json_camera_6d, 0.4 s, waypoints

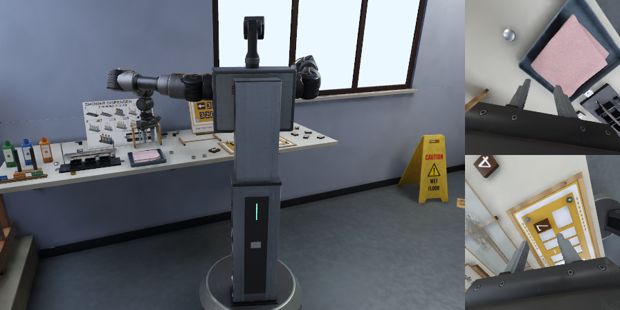R 271 -209 2118, 1 94 34, 17 33 -93, 56. L -480 -86 1878, 1 94 34, -64 26 -72, 47. Base. Camera 646, -1 -94 -34
{"right": {"position": [0.271, -0.209, 2.118], "rotation": [0.985, -0.063, 0.158, 0.170, 0.332, -0.928], "gripper": 0.056}, "left": {"position": [-0.480, -0.086, 1.878], "rotation": [0.766, 0.211, -0.608, -0.643, 0.261, -0.720], "gripper": 0.047}, "base": [0.000, 0.000, 0.000]}

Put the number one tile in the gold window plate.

{"right": {"position": [0.271, -0.209, 2.118], "rotation": [0.986, -0.063, 0.158, 0.170, 0.331, -0.928], "gripper": 0.056}, "left": {"position": [-0.653, -0.064, 1.848], "rotation": [0.512, 0.292, -0.808, -0.859, 0.174, -0.482], "gripper": 0.047}, "base": [0.000, 0.000, 0.000]}
